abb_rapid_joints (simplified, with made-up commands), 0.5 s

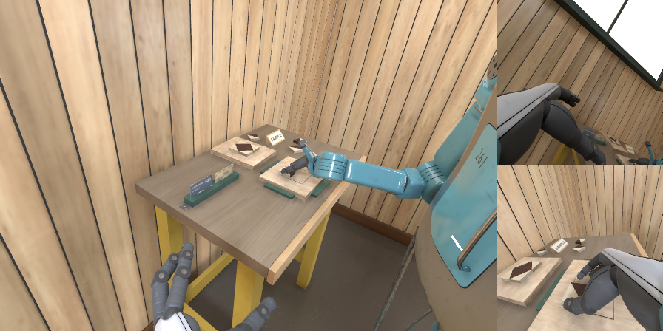R joints 4 12 -17 103 -47 -85 141, 468 -349 45, 76 -20 -62, -26 -97 0, 30, tips 15 15 125, 15 74 125, 6 45 63. L joints 0 59 -19 98 -6 40 128, 426 243 199, 6 -99 -12, -95 -2 -32, 96, tips 15 12 123, 21 -106 124, 4 -106 125. Torso joints 385. Base. Camera 344 433 476, 29 -82 -49, -93 -37 8
T_ROB_R: MoveAbsJ [4.1,12.0,-17.4,103.2,-46.9,-84.7,140.8], v10, fine, tool0;
T_ROB_R: g_MoveTo 29.7;
T_ROB_R: Set_thumb [15.0,14.8,124.6];
T_ROB_R: Set_index [15.0,74.5,125.5];
T_ROB_R: Set_middle [6.4,44.6,62.6];
T_ROB_L: MoveAbsJ [0.2,58.5,-19.5,97.9,-6.0,39.7,128.0], v10, fine, tool0;
T_ROB_L: g_MoveTo 96.0;
T_ROB_L: Set_thumb [15.1,11.9,123.1];
T_ROB_L: Set_index [21.2,-105.6,124.3];
T_ROB_L: Set_middle [4.1,-106.1,125.3];
Set_torso [384.6];
Set_base [0.0,0.0,0.0];

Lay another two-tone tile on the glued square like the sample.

T_ROB_R: MoveAbsJ [8.0,14.7,-8.4,101.0,-44.5,-90.7,140.9], v200, fine, tool0;
T_ROB_R: g_MoveTo 47.1;
T_ROB_R: Set_thumb [15.0,4.1,124.6];
T_ROB_R: Set_index [15.0,88.5,125.5];
T_ROB_R: Set_middle [6.4,43.7,74.0];
T_ROB_L: MoveAbsJ [0.3,58.4,-19.6,97.8,-6.1,39.8,128.0], v10, fine, tool0;
Set_base [-0.1,-0.2,0.0];
